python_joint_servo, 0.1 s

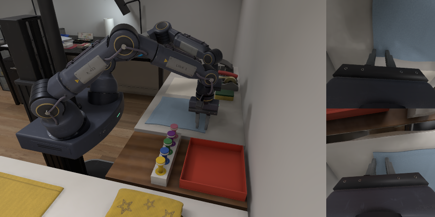R joints -31 65 -18 59 -3 65 116, 584 10 17, 0 0 -100, -100 3 0, 26. L joints 25 58 48 71 -61 78 -62, 589 225 18, 0 -1 -100, -100 2 0, 26. Torso joints 431. Base. Camera 623 -733 529, -23 83 -51, 97 26 -1
right.servo_j([-0.542, 1.129, -0.308, 1.029, -0.055, 1.140, 2.016])
right.gripper.move(0.026)
left.servo_j([0.435, 1.016, 0.843, 1.232, -1.066, 1.359, -1.078])
left.gripper.move(0.026)
torso.move(0.431)
base.move(0.000, 0.000, 0.000)

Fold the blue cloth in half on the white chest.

right.servo_j([-0.539, 1.135, -0.307, 1.030, -0.054, 1.132, 2.015])
left.servo_j([0.435, 1.022, 0.838, 1.231, -1.068, 1.353, -1.077])
